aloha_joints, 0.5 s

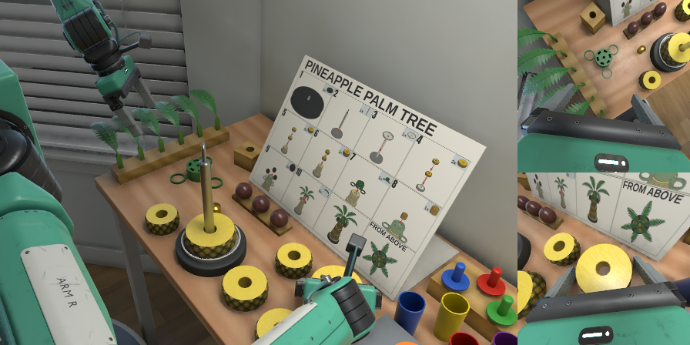R joints 101 100 -125 110 -60 32 -56, 476 -498 22, 56 47 -68, 64 -77 0, 110. L joints 116 31 -110 137 79 -58 -115, 412 31 164, 28 -28 -92, -71 -71 0, 110. Torso joints 566. Camera -1 -835 727, 52 60 -61, 76 -65 0
[2.031, 0.540, -1.916, 2.385, 1.382, -1.014, -2.011, 1.00, 1.769, 1.753, -2.176, 1.919, -1.047, 0.551, -0.979, 1.00, 0.566]

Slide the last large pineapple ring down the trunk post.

[2.031, 0.540, -1.916, 2.385, 1.382, -1.014, -2.011, 1.00, 1.774, 1.754, -2.181, 1.919, -1.048, 0.552, -0.977, 0.95, 0.566]
